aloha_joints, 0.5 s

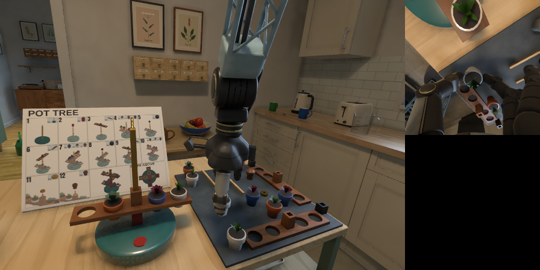R joints -38 41 -37 120 44 32 19, 603 66 94, 3 -3 -100, 65 -76 4, 38, tips 0 -31 176, 30 113 166, 0 31 178, -30 114 166. Torso joints 616. Camera 285 389 399, 75 -59 -29, -60 -80 5
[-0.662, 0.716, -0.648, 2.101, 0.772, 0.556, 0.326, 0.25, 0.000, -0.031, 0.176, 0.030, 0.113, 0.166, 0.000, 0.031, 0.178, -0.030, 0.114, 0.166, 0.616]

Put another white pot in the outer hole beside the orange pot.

[-0.745, 0.730, -0.769, 1.868, 0.650, 0.803, 0.507, 0.16, 0.000, -0.022, 0.173, 0.030, 0.098, 0.176, 0.000, 0.017, 0.174, -0.030, 0.100, 0.174, 0.614]
